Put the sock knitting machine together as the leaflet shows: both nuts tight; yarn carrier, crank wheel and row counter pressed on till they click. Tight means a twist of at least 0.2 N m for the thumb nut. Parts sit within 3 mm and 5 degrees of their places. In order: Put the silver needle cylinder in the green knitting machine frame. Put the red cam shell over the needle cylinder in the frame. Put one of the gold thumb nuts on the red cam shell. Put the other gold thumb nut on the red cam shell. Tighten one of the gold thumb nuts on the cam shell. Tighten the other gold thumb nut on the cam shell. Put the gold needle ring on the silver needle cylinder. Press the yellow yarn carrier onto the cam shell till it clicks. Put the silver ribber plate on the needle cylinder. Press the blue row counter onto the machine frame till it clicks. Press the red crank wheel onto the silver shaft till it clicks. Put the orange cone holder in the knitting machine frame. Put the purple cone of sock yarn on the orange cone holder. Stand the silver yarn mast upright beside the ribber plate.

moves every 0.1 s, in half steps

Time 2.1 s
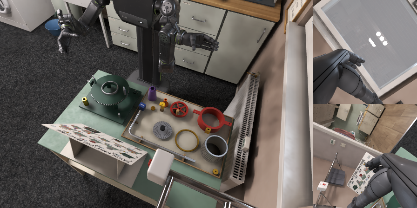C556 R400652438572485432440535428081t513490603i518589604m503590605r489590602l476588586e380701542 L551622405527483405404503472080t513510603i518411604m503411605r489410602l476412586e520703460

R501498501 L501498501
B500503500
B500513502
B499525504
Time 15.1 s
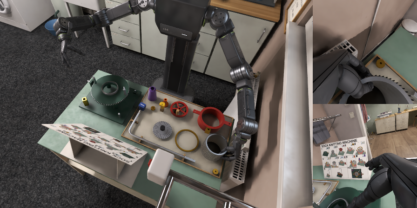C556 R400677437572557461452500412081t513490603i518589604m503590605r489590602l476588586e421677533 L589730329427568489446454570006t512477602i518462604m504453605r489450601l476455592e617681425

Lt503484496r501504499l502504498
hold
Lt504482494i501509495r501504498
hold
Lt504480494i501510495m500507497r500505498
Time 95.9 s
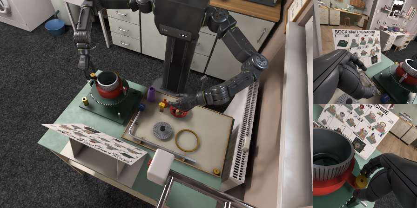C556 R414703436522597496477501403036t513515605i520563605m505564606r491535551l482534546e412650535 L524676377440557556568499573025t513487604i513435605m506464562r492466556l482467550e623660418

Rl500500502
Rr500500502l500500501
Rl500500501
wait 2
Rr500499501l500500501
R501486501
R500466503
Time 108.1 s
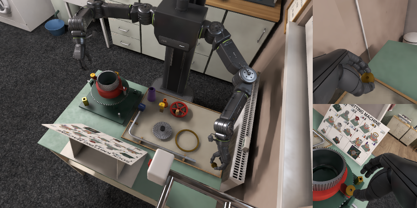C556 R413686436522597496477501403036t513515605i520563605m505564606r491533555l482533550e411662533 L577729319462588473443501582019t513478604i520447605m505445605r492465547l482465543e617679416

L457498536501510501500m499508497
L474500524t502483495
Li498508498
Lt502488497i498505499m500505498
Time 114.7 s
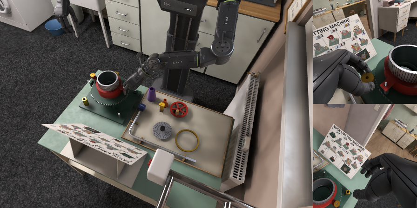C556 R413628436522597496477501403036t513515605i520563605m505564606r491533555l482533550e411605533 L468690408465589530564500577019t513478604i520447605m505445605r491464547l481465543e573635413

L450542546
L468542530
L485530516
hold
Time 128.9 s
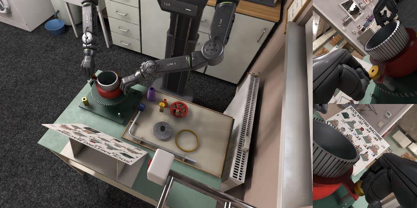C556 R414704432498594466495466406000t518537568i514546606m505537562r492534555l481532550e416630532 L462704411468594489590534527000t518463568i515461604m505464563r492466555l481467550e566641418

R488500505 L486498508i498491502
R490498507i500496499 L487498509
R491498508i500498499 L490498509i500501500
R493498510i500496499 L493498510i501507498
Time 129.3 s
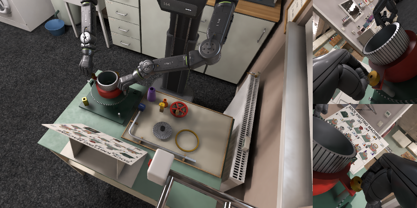C556 R412704433498594466495466406000t518537568i514543605m505537562r492534555l481532550e415630532 L459704413468594489590534527000t518463567i513453606m505464563r492466555l481467550e563641419

R494498511 L495498513
R495498515 L497498514e489496502
R496498517i501496499 L499498517
R501498518 L501498518
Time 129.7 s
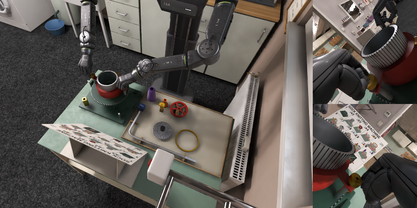C556 R411704434498594466495466406000t518537568i514543605m505537562r492534555l481532550e416630534 L458704414468594489590534527000t518463567i514457605m505464563r492466555l481467550e562641420

R503498519i501494498 L505498517
R508498517 L506498516
R512498516i501494498 L511498515i501504499
R516498515i501495498 L512498513
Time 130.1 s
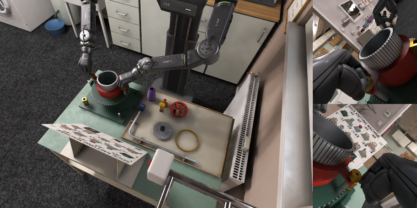C556 R410704437498594466495466406000t518537568i514540604m505537562r492534555l481532550e416629536 L458704417468594489590534527000t518463567i514456606m505464563r492466555l481467550e563642420

R519498512 L514498512
R521498508 L517498509
R524498505i500498499 L518498505i500505498
R524498502 L521498502
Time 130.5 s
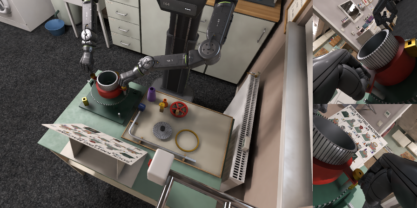C556 R412704439498594466495466406000t517536568i515535603m505537562r492534555l481532550e416630538 L459704419468594489590534527000t518463567i514456606m505464563r492466555l481467550e565643420

R523498498i500501500 L520498498i501508497
R521498497 L521498494i502510496
R520498492i500502501 L520498489i502511496
R519498491i499503501 L519498485
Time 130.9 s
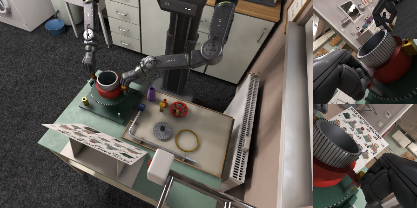C556 R415704439498594466495466406000t517536568i515535603m505537562r492534555l481532550e417630538 L461704420468594490590534527000t518463567i515461604m505464563r492466555l481467550e567643419

R516498488 L516498485
R512498486 L510500488i500499501
R509496486i499506502 L509500489i499497501
R505496485 L505500487i499496501
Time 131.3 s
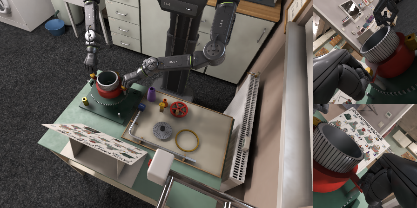C556 R417704437498594466495466406000t517536568i516534602m505537562r492534555l481532550e417631537 L464704417468594489590534527000t518463567i516465603m505464563r492466555l481467550e569643418

R502496485i499508503 L503498486i499494502
R498496483i498508503 L501498486i498493503
R495498483i498508503 L498500486i498492503
R491498484i498509503 L493500487i498492503
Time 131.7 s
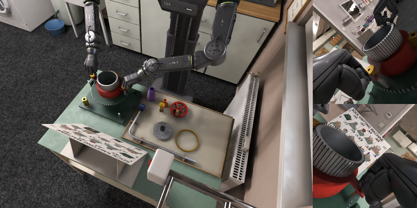C556 R418704435498594466495466406000t517537568i515536603m505537562r492534555l481532550e416631534 L465704414468594489590534527000t518463567i515464603m505464563r492466555l481467550e569642418

R488498487i498510503 L491500490i499493502
R486498491i498509502 L488498492i498492502
R486498494 L486498497i499494502
R489498497 L485498498i498491503
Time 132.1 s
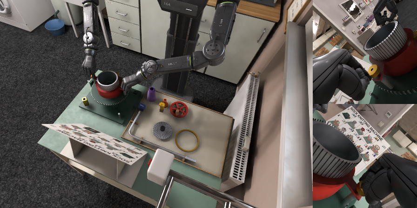C556 R416704433498594466495466406000t518537568i514544606m505537562r492534555l481532550e416631533 L463704412468594489590534527000t518463567i515462604m505464563r492466555l481467550e567641418

R489498500i500501500 L486498502i499494502
R489500502i500498499 L486498505i498493502
R488500505 L486498508i499496501
R487498507 L487498509
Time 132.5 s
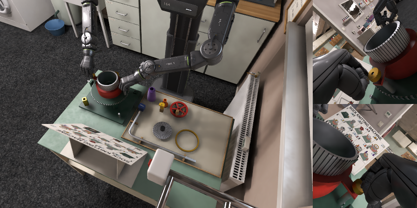C556 R413704432498594466495466406000t518537568i514542605m505537562r492534555l481532550e416631532 L460704412468594489590534527000t518463567i514455606m505464563r492466555l481467550e565641419

R488498511i500499500 L488498511i499498500
R490498512 L491498511i500503499
R494498514i500498499 L492498512i501504499
R497498514i501496499 L497498514i501506498
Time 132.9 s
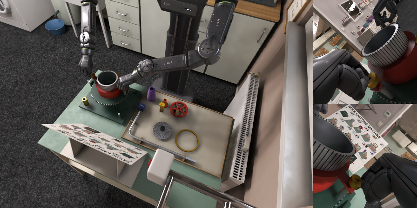C556 R411704434498594466495466406000t518537568i514543605m505537562r492534555l481532550e416630533 L458704414468594489590534527000t518463567i514456606m505464563r492466555l481467550e563641419

R501498516 L499498514i501503499
R501498516i501494498 L501498516i501505498
R505498517i501495498 L504498516i500504499
R508498517i501494498 L506498516i500504499
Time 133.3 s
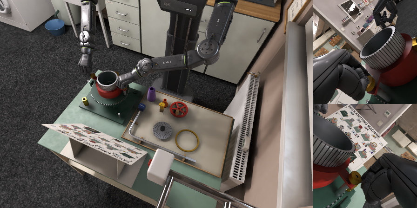C556 R410704436498594466495466406000t518537568i514543605m505537562r492534555l481532550e416630535 L457704416468594489590534527000t518463567i514458605m505464563r492466555l481467550e562642420

R511498517i501495498 L509498516
R515496516i501495498 L514498515e503498497
R518498513 L517496512i501506498
R522498509i501495498 L519496509
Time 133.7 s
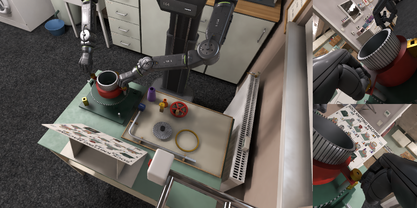C556 R410704438498594466495466406000t518537568i514543605m505537562r492534555l481532550e416630537 L458704418468594489590534527000t518463567i514457606m505464563r492466555l481467550e564643420

R525498507i501493498 L520498506i501507498
R531498504i501492498 L521498502
R533498500i501493498 L523498498i501507497
R527498497 L523498495
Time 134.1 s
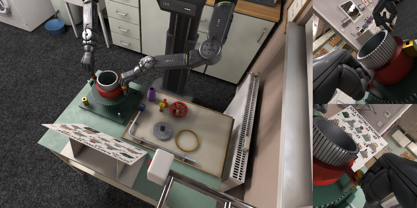C556 R414704440498594466495466406000t517537568i515534602m505537562r492534555l481532550e417630539 L460704420468594490590534527000t518463567i515461604m505464563r492466555l481467550e566643419

R519498494i500501500 L520498489
R513500491i500502501 L516500488i500499500
R512500489 L512500486
R510500488i499504501 L511500485i500498501
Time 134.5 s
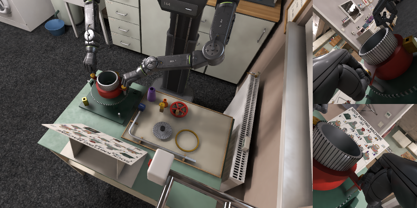C556 R416704438498594466495466406000t517536568i516533602m505537562r492534555l481532550e417631538 L463704418468594490590534527000t518464568i515464603m505464563r492466555l481467550e568643419

R509500486i499505502 L509500483i499497501
R508498485i499506502 L508500482
R502498485i498507503 L504500483
R498498483i498507503 L499498484i499496501
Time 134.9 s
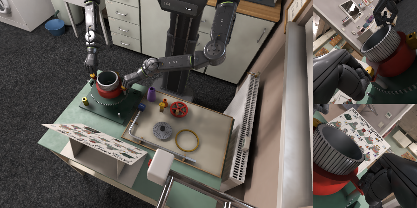C556 R418704436498594466495466406000t517536568i515535603m505537562r492534555l481532550e417632536 L465704416468594490590534527000t518464568i515464603m505464563r492466555l481467550e569642418

R494498484i498507503 L498498486
R491498487i499506502 L495498486i499494502
R488500490i499507502 L491498487
R486498491i499506502 L488498490i498493502
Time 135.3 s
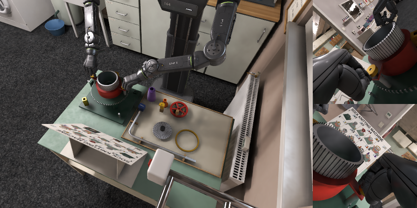C556 R417704433499594466495466406000t518537568i515538604m505537562r492534555l481532550e416632534 L464704413468594490590534527000t518464568i515464603m505464563r492466555l481467550e568641418

Li498493502
Ri499503501 Li498492503
Ri499500500 Li498492503
Ri500498500
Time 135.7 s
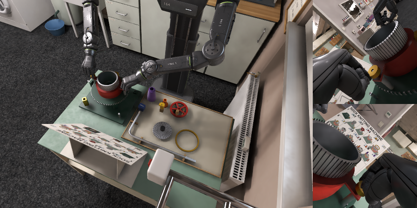C556 R416704433498594466495466406000t518537568i514544606m505537562r492534555l481532550e416631533 L463704412468594489590534527000t518463568i515462604m505464563r492466555l481467550e567641418

Ri501497499
Ri501496499 Li499493502
hold
R500500503 L496498504
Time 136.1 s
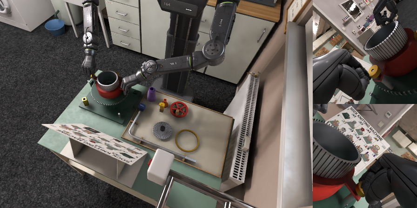C556 R416704432498594466495466406000t518537568i515542605m505537562r492534555l481532550e416631533 L463704412468594489590534527000t518463567i515460604m505464563r492466555l481467550e567641418

R496500501i500497499 L491498502i498492502
R490500501 L489498502i498492502
R487500501 L484498504i498492502
R486498505i500497499 L486498505i500501500
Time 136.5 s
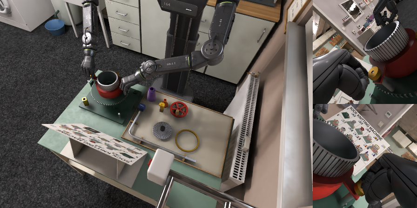C556 R414704432498594466495466406000t518537568i514541605m505537562r492534555l481532550e416631532 L461704412468594490590534527000t518463567i513452606m505464563r492466555l481467550e565641418

R487498507 L486498505
R487498509 L490498507i501507498
R490498509i501496498 L491498508i501505499
R491498514i501495498 L494498511
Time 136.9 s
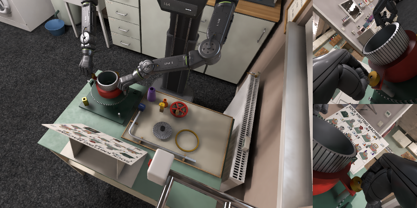C556 R412704433498594466495466406000t518537568i514542605m505537562r492534555l481532550e416631533 L459704413468594489590534527000t518463567i514457605m505464563r492466555l481467550e563641419

R495496515 L494496514i500503499
R496496517 L496496517
R501496518i501494498 L499498517
R503498519 L504498516
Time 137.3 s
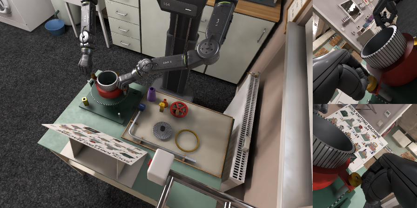C556 R410704435498594466495466406000t518537568i514543605m505537562r492534555l481532550e416630534 L457704415468594489590534527000t518463567i514458605m505464563r492466555l481467550e562642420

R506496519 L506498516i501503499
R509498516i501492497 L509498516
R514498515i501491497 L512498516
R518496513i501494498 L515498513i500505499
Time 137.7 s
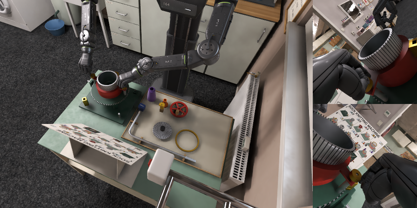C556 R410704437498594466495466406000t518537568i514540604m505537562r492534555l481532550e416630537 L458704418468594489590534527000t518463567i515457605m505464563r492466555l481467550e563643420

R521498514i501495498 L517498509i500505498
R524498508 L517498506
R524498505 L520498504i501506498
R523498501i500501501 L520498498i501505498
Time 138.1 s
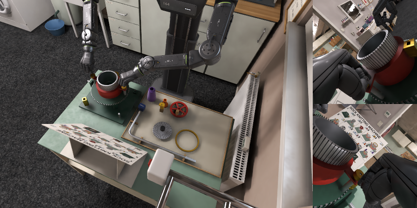C556 R413704439498594466495466406000t518537568i516534602m505537562r492534555l481532550e417630538 L460704420468594490590534527000t518463567i515460604m505464563r492466555l481467550e565644420

R520498498i499503501 L520498495e509492492
R517498495 L519498491
R516498494i500501500 L517498489i500503499
R515498489i499502501 L515500486i500502499
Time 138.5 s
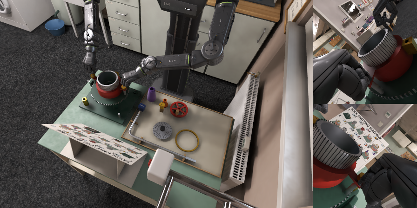C556 R415704439498594466495466406000t517536568i515535603m505537562r492534555l481532550e417631538 L462704419468594490590534527000t518464568i515465603m505464563r492466555l481467550e567643419

R513498488 L513500485i499500500
R512498486 L511500485i500499500
R509500486i499505502 L508500485
R505500485i498507503 L505500485i499498501
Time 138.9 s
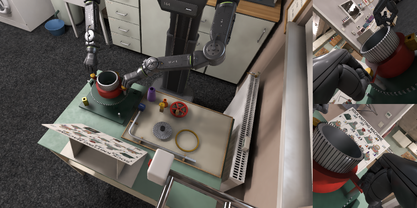C556 R417704437498594466495466406000t517536568i516533602m505537562r492534555l481532550e417632537 L464704417468594489590534527000t518464568i515465603m505464563r492466555l481467550e569642418

R501498483i498508503 L502498485i499497501
R496498484i498508503 L499498484
R492498486i498509503 L495498486i499496501
R489498488i498510503 L492498488i499495502
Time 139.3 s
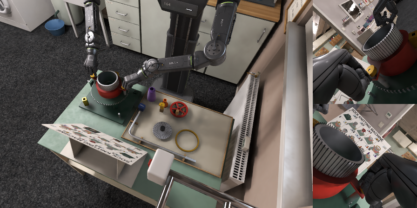C556 R418704434499594466495466406000t517537568i515537603m505537562r492534555l481532550e417632535 L465704414468594490590534527000t518464568i515465603m505464563r492466555l481467550e569642418

R488498490i498510503 L489498488
R486500494i498509502 L488498492i499494502
R485498495 L485498495i498493502
R487498498i500499500 L484498501i498493502
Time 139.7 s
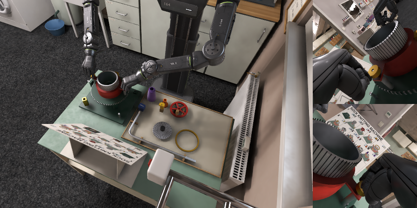C556 R415704433498594466495466406000t518537568i514545606m505537562r492534555l481532550e416632533 L463704412468594489590534527000t518464568i515464603m505464563r492466555l481467550e567641418

R487498501i501496499 L484498504i498493502
R489498502 L484498506i498492502
R488498505 L484498509i498492502
R488498508i500497499 L485498514i498491502
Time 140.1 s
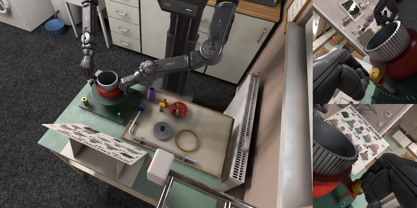C556 R413704432498594466495466406000t518537568i514543605m505537562r492534555l481532550e416631532 L460704412468594489590534527000t518463568i514459605m505464563r492466555l481467550e564641418

R490498512 L488498514i498492502
R494498514i500496499 L491498517
R497498514 L494498514i499498500
R499498514 L497498514i501505499
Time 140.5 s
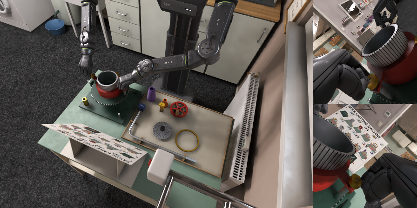C556 R411704434498594466495466406000t518537568i514543605m505537562r492534555l481532550e416631534 L458704414468594490590534527000t518463567i513453607m505464563r492466555l481467550e562641419

R499498517i501495498 L499498514i501507498
R502498517i501494498 L504498516i501503499
R506498519 L505496517i500503499
R511498517 L508496517i500502499
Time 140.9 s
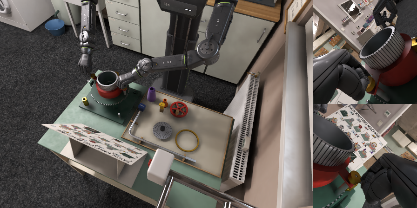C556 R410704436498594466495466406000t518537568i514541605m505537562r492534555l481532550e416630536 L457704416468594489590534527000t518463567i514456606m505464563r492466555l481467550e563642420

R515498516 L511498515i500503499
R518498513 L514498512i501503499
R521500511 L517500509i501504499
R524500508 L518498508
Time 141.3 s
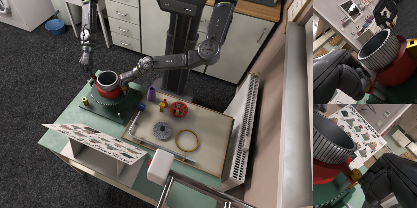C556 R411704439498594466495466406000t518537568i515539604m505537562r492534555l481532550e416630538 L458704418468594489590534527000t518463567i514456606m505464563r492466555l481467550e564643420

R527498505i500498499 L520498506
R525498501i500501500 L520498501
R523498498 L520498498i500508498
R520498495i499504501 L520498492i501508497
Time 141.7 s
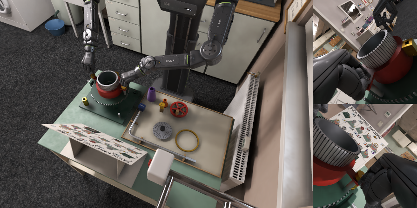C556 R414704440498594466495466406000t517536568i515535603m505537562r492534555l481532550e417631539 L461704420468594490590534527000t518463567i515456606m505464563r492466555l481467550e566644419

R517498492i499504502 L519498488i501509497e507490493
R517498489i499505502 L519498482
R515498486 L515500484
R512498486i499504501 L511500485
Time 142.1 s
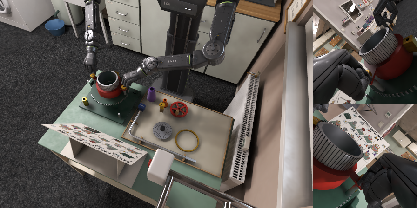C556 R417704438498594466495466406000t517537568i516534602m505537562r492534555l481532550e417632538 L464704418468594490590534527000t518463567i516465603m505464563r492466555l481467550e568643418

R508498485i499505502 L508500485i499500500
R505498485i498508503 L503498486i499499500
R502498485i498511504 L502498485i499498501
R496498484i498509503 L499498487i499498501
